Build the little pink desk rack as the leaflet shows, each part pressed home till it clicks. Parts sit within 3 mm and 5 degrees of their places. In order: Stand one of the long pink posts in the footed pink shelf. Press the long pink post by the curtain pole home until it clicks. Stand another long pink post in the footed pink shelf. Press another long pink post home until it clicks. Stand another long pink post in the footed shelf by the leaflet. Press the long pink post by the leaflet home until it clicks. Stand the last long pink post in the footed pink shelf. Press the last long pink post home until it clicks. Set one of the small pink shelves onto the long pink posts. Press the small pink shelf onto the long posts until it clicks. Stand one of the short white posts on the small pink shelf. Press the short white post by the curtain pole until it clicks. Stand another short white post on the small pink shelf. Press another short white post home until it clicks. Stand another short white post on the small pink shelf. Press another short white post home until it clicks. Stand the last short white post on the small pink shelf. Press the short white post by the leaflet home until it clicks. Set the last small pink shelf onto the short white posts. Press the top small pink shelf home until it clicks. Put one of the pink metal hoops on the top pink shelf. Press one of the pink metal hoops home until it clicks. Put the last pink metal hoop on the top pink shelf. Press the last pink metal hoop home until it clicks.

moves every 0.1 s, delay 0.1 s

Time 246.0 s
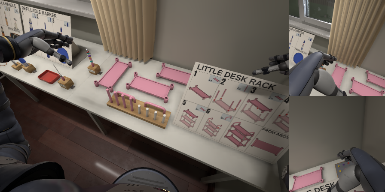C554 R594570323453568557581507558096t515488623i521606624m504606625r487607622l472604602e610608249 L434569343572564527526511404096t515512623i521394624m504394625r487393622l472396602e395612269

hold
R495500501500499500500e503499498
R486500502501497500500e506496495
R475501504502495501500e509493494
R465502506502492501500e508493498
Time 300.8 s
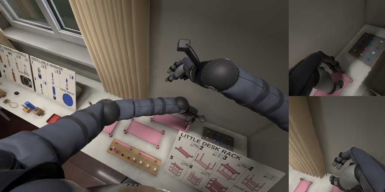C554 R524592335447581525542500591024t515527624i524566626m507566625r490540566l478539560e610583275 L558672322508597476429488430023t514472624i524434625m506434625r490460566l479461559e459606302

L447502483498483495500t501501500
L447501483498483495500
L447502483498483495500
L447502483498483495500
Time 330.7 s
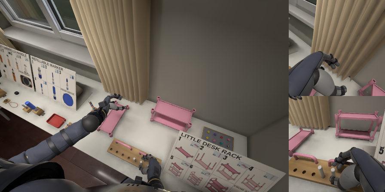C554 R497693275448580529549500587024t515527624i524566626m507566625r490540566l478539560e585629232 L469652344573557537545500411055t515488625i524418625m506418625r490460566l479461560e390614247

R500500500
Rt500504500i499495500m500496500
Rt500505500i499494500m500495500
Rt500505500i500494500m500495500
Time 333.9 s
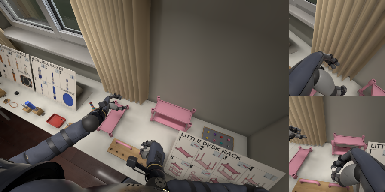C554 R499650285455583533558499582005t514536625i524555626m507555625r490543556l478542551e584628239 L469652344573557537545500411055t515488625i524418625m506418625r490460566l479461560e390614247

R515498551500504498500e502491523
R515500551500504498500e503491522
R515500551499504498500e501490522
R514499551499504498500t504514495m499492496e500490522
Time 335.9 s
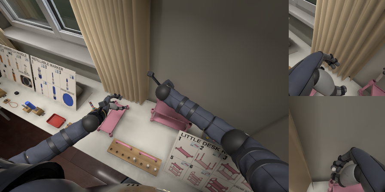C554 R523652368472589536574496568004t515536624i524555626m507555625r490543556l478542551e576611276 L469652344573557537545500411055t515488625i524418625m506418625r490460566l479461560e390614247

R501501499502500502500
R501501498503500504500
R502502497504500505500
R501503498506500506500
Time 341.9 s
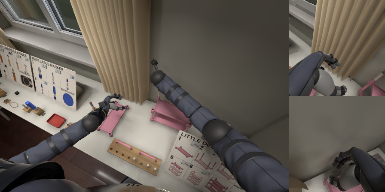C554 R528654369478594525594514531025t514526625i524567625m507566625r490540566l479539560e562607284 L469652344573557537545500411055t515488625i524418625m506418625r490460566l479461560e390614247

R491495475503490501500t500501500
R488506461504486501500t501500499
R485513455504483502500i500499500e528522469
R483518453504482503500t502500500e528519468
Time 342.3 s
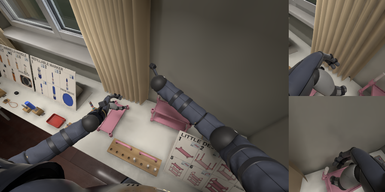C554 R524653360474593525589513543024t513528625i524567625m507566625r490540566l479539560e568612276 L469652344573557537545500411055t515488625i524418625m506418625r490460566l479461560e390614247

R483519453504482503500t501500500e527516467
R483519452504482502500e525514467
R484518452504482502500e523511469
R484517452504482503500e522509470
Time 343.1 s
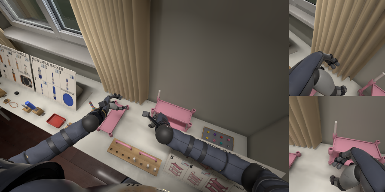C554 R508669316455587517551510586024t515528624i524566625m507566625r490540566l479539560e590623247 L469652344573557537545500411055t515488625i524418625m506418625r490460566l479461560e390614247

R483518453505482502500e513501477
R483518453505482503500e512500478
R484518454504482503500e510500480
R485516458503484502500e507501483
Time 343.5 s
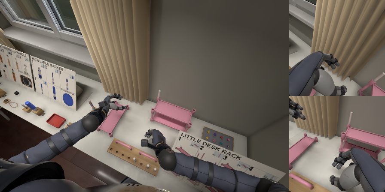C554 R501676298449585511529505596024t515528624i524566625m507566625r490540566l479539560e594624240 L469652344573557537545500411055t515488625i524418625m506418625r490460566l479461560e390614247

R487514464503486502500e504501487
R490510473502489502500
R494507481502493501500
R497504490
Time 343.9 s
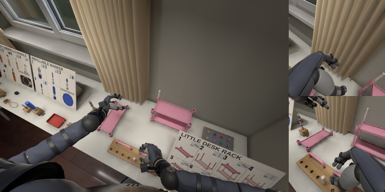C554 R495682281445583503507501600024t515528624i524566625m507566625r490540566l479539560e596624233 L469652344573557537545500411055t515488625i524418625m506418625r490460566l479461560e390614247

R499501497500499500500
hold
R500500501
R499502501
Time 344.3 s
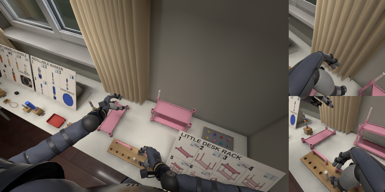C554 R495682279445583503505500600024t515528624i524566625m507566625r490540566l479539560e596624233 L469652344573557537545500411055t515488625i524418625m506418625r490460566l479461560e390614247

R494507501
R489514501
R488518501
R487518501e485507503
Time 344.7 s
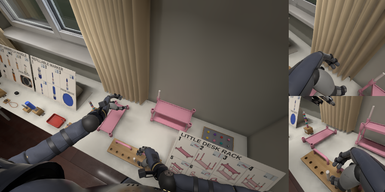C554 R492687280445583503505500600024t515528624i524566625m507566625r490540566l479539560e591627233 L469652344573557537545500411055t515488625i524418625m506418625r490460566l479461560e390614247

R489516501
R491514501500500500500
R495508500
hold
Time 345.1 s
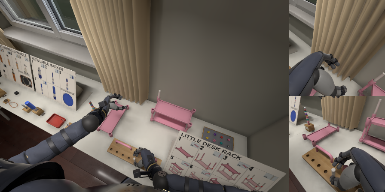C554 R487693280445583502505501600024t515528624i524566625m507566625r490540566l479539560e586629233 L469652344573557537545500411055t515488625i524418625m506418625r490460566l479461560e390614247

R500500500
Rt500503500i500496500m500496500
Rt500504500m500495500
Rt500504500i500496500m500495500
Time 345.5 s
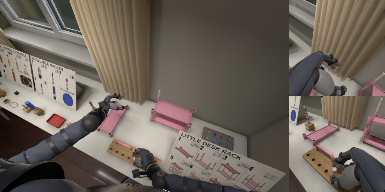C554 R487693280445583503505500600019t515530624i524563625m507563625r490540566l479539560e586629233 L469652344573557537545500411055t515488625i524418625m506418625r490460566l479461560e390614247

Rt500504500i500495500m500495500
Rt500503500m500495500
Rt500503500i500495500m500495500
Rt500504500i500495500m500495500
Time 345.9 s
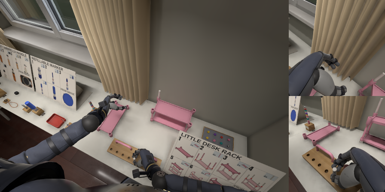C554 R487693280445583503505500600010t515533624i524559625m507558625r490540566l479539560e586629233 L469652344573557537545500411055t515488625i524418625m506418625r490460566l479461560e390614247

Ri500495500m500495500
Rt500499500m499499500
Rt500505498i499498499m499498498r500500499l500500499
Rt501511496i498497498m499496497r500500497l500500497
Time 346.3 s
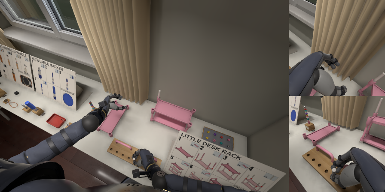C554 R487693280445583503505500600007t515533625i525555626m506555626r490540566l479539560e586629233 L469652344573557537545500411055t515488625i524418625m506418625r490460566l479461560e390614247

Rt502515495i498496498m500495497
Rt502513496i498495498r500500497
Ri499494498r500500497l501501498
Rt501511497l501501498
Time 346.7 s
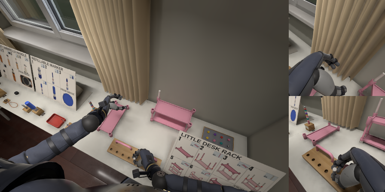C554 R487693280445583503505500600005t515536624i523556625m506556625r490540563l479539557e586629233 L469652344573557537545500411055t515488625i524418625m506418625r490460566l479461560e390614247

Rm499494497r500500497l501501498
Rr500501497l500500498
R500498500
R500490500r500501497l500500498
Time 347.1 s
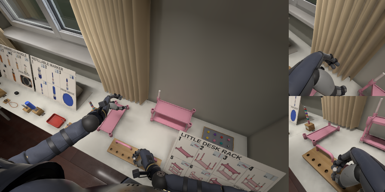C554 R487693280445583503505500600005t514536624i524555625m506556625r490541559l479540554e586629233 L469652344573557537545500411055t515488625i524418625m506418625r490460566l479461560e390614247

R500480500
R500472500
R500466500500502500500r500501499l500501499e507495505
R500458500500506500500e503498502
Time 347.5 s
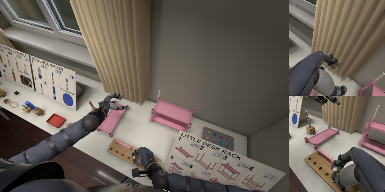C554 R487682280445583503506500600005t514536624i524555625m506556625r490541557l478541552e589627234 L469652344573557537545500411055t515488625i524418625m506418625r490460566l479461560e390614247

R499451499500510500500e497502497
R499447498500512499500t502511497r500501499l500501499e491505495
R499444499500512499500e484507497
R501444501500513499500e480508498
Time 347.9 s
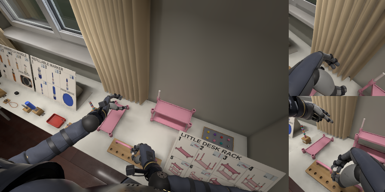C554 R487663280446584511520500598005t514536624i524555625m506556625r490542556l478542551e588628233 L469652344573557537545500411055t515488625i524418625m506418625r490460566l479461560e390614247

R502454503500511500500e479508499
R502475502500506500500e487505500
Re495502501
hold
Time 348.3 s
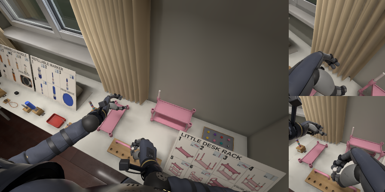C554 R488647281448584517532500595005t514536624i524556625m506556625r490542556l478542551e581631233 L469652344573557537545500411055t515488625i524418625m506418625r490460566l479461560e390614247

hold
R501500509501502500500
R503500521501504499500
R506500533500506499500e495498515
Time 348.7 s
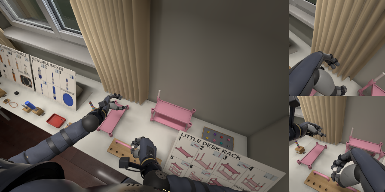C554 R489647285449584519535499594005t514536624i524556625m506556625r490542556l478542551e580631235 L469652344573557537545500411055t515488625i524418625m506418625r490460566l479461560e390614247

R509499542500508500500e495497520
R515495546500509500500e496496521
R522489545500510499500e499495519
R531481536500510499500e506493515
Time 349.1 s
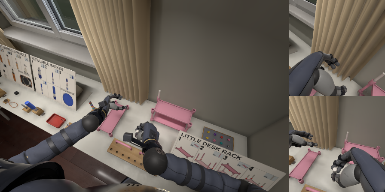C554 R495645304453584526547499588005t514536624i524556625m506556625r490542556l478542551e579629243 L469652344573557537545500411055t515488625i524418625m506418625r490460566l479461560e390614247

R539476526500510499500e513492511
R544474521500510499500e518491508
R545476520500510499500e520490506
R547481521500510499500e522489504
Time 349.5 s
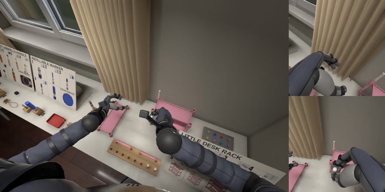C554 R511636314457585531558499582005t514536624i524556625m506556625r490542556l478542551e584626246 L469652344573557537545500411055t515488625i524418625m506418625r490460566l479461560e390614247

R548486522500509499500e524488501
R549492522500509499500e525488498
R549496522500509499500e526487496
R550499522501509499500i498493497e525487494
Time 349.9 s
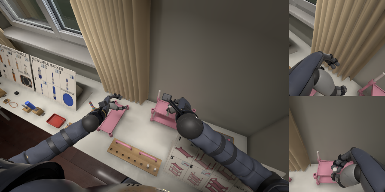C554 R534631324464586537570498572005t514536624i524556625m506556625r490542556l478542551e597620246 L469652344573557537545500411055t515488625i524418625m506418625r490460566l479461560e390614247

R550500522501509499500e523487494
R550500522500509499500
R550499523500509499500
R550500523500508499500
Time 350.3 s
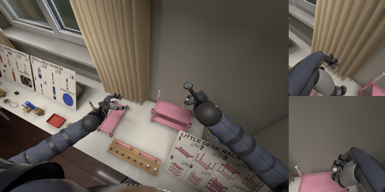C554 R554630333469586541577497563005t514536624i523555625m506556625r490542556l478542551e604616244 L469652344573557537545500411055t515488625i524418625m506418625r490460566l479461560e390614247

R548503522500508499500e515488498
R541516518500509499500e508494497
R531530514501510499500e499502494
R516539507501508499500e492509493
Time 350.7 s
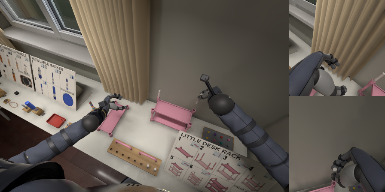C554 R573635342476586544585497553005t514536624i523555625m506556625r490542556l478542551e609611243 L469652344573557537545500411055t515488625i524418625m506418625r490460566l479461560e389614247

R504539502500506499500e489512494
R498532499
R498522499
R500512499
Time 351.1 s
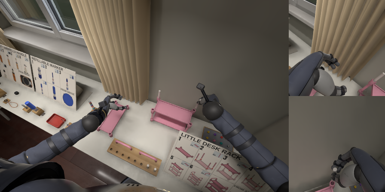C554 R576651343480586546588496547005t514536624i523555625m506556625r490542556l478542551e606616240 L469652344573557537545500411055t515488625i524418625m506418625r490460566l479461560e390614247

hold
hold
hold
R499503501499500502500
R498507501499500503500
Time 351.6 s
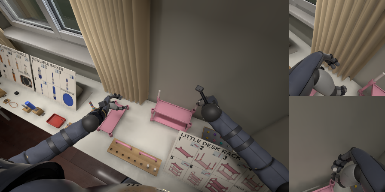C554 R576652343480586546588496547005t514536624i523555625m506556625r490542556l478542551e605616240 L469652344573557537545500411055t515488625i524418625m506418625r490460566l479461560e390614247

R499509501499500503500
R500509500
R500510500
R500510499
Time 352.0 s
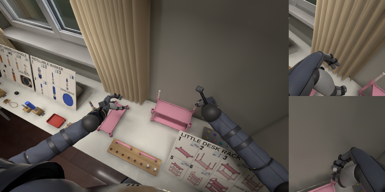C554 R575655344476586545588500547005t514536624i523555625m506556625r490542556l478542551e604617240 L469652344573557537545500411055t515488625i524418625m506418625r490460566l479461560e390614247

R499507499
hold
R500500500
hold
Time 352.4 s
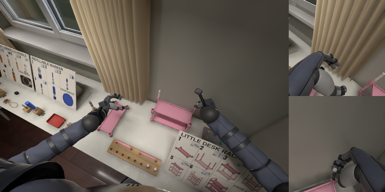C554 R575658343476586545588500547005t514536624i523555625m506556625r490542556l478542551e604618239 L469652344573557537545500411055t515488625i524418625m506418625r490460566l479461560e390614247

Rt501509497i499495498m500496498
Rt500503499i500498499m500499499
Rt500499500i500501500m500501500
Rt500498500i500502500m500502500
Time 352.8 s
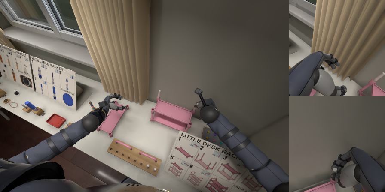C554 R575658343476586545588500547006t514535624i524556625m506556625r490542556l478542551e604618239 L469652344573557537545500411055t515488625i524418625m506418625r490460566l479461560e390614247

Rt500497500i500503500m500503500
Rt500496500i500504500m500504500
Rt501493500i500508500m500508500r500500503l501498502
Rt501495500r500499504l500499503
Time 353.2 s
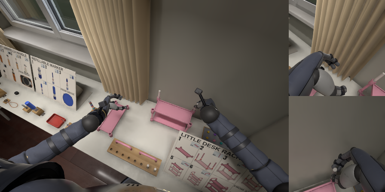C554 R575658343476586545588500547013t514532624i524560625m506560625r490542556l478542551e604618239 L469652344573557537545500411055t515488625i524418625m506418625r490460566l479461560e390614247

Ri500505500r500498507l500499504
Rr500500504l500499503
Rr500500504l501498504
Rr500500502
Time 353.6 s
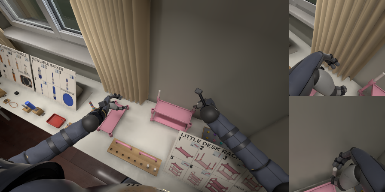C554 R575658343476586545588500547023t515528624i524566625m506566625r490541562l478540555e604618239 L469652344573557537545500411055t515488625i524418625m506418625r490460566l479461560e390614247

Rl501499503
Rr500500502
R500499501r500500502
R500496501497502500500l500500501
R500492501494505500500r500499501
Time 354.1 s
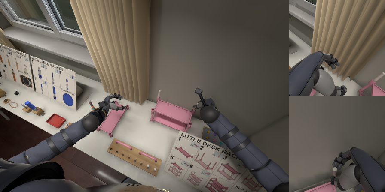C554 R575658344476586545588500547024t515527624i524566625m506566625r490541565l479539559e604618239 L469652344573557537545500411055t515488625i524418625m506418625r490460566l479461560e390614247

R499487501491508501500
R500483502489510501500e493496524 L500500500
R503484503487511501500
R507489503485511501500
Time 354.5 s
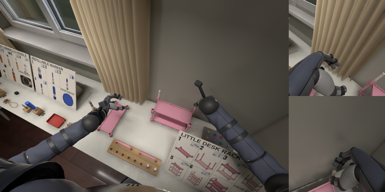C554 R575653344480591537593506537024t515527624i524566625m506566625r490540566l479539559e601617246 L469652344573557537545500411055t515488625i524418625m506418625r490460566l479461560e390614247

R509494503486510502500
R510498504489509501500
R508504503493506500500
R504508501496503500500
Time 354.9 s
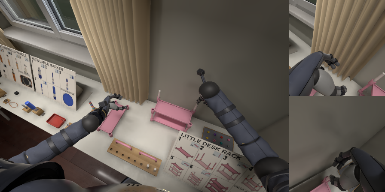C554 R579650345483596520597514519024t515527624i524566625m506566625r490540566l479539559e596615258 L469652344573557537545500411055t515488625i524418625m506418625r490460566l479461560e390614247

R502510500498501500500
R501510500
R500510500
R500510499
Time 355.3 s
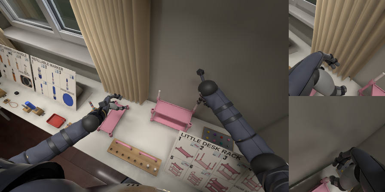C554 R580654345483597518597514517024t515527624i524566625m506566625r490540566l479539559e595615258 L469652344573557537545500411055t515488625i524418625m506418625r490460566l479461560e390614247

R500510499
hold
R501509500
Rt498500501
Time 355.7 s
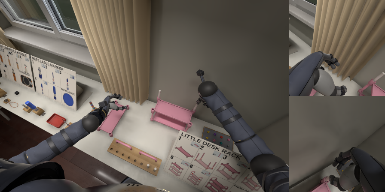C554 R580655346482597519597515517024t516527624i524566625m506566625r490540566l479539559e595616258 L469652344573557537545500411055t515488625i524418625m506418625r490460566l479461560e390614248

hold
R500505499t497500501 L502502498500501501500t500493500i500507500m500507500
R500496500 L506505491500504502500t500488500i500512500m500512500
R497486499501499499500 L511508482500508503500t500488500i500512500m500512500
